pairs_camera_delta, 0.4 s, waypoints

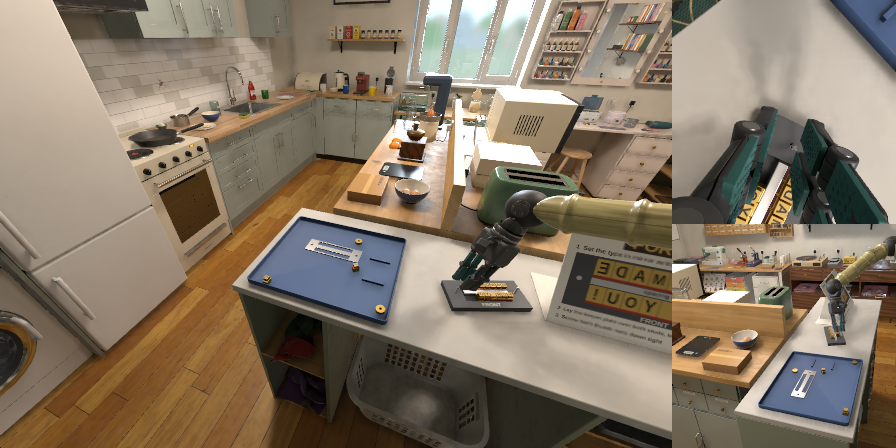R 354 151 704, -35 80 49, -18 -57 80, 24. Base. Camera 1507, 0 -81 -59

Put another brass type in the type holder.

position x=-116 y=-4 z=+6 rotation rx=-1.3 ry=-24.6 rz=-14.4 | base forward=+0 left=+0 turn_left=+0.0
